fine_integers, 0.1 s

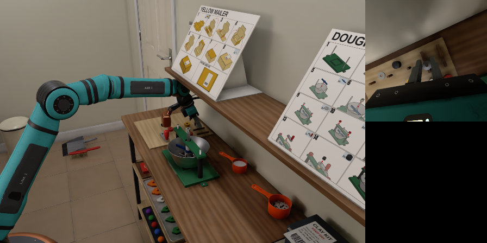R 980 349 43, 42 -3 -91, -7 -100 0, 22. Base. Camera 557 -900 722, 23 86 -45, 96 -27 -2
97958,34874,4291,30545,-1105,6731,2212,0,0,0

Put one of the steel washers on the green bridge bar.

93649,32254,5248,30291,-2362,6671,1816,-5,-18,1
